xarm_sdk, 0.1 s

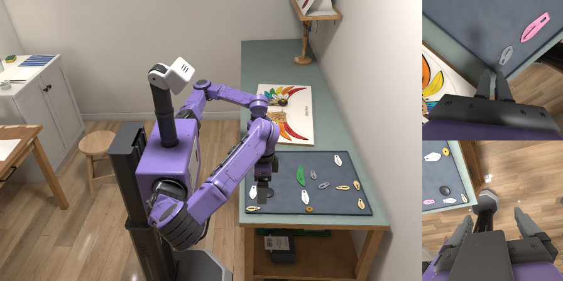R 376 -196 1151, 0 0 -100, 0 -100 0, 94. L 383 341 934, 0 1 -100, -85 -53 -1, 16. Base. Camera 331 -945 1893, -11 80 -59, 99 9 -6
right.set_servo_cartesian([376.2, -195.9, 1151.4, -180.0, 0.0, 0.1])
right.set_gripper_position(850)
left.set_servo_cartesian([383.4, 341.3, 934.3, -179.4, 0.5, -58.1])
left.set_gripper_position(140)
base.move(0.0, 0.0, 0.0)

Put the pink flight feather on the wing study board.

right.set_servo_cartesian([376.4, -196.1, 1151.5, -179.9, 0.0, 0.1])
left.set_servo_cartesian([377.9, 264.3, 926.0, -179.8, -0.1, -77.1])
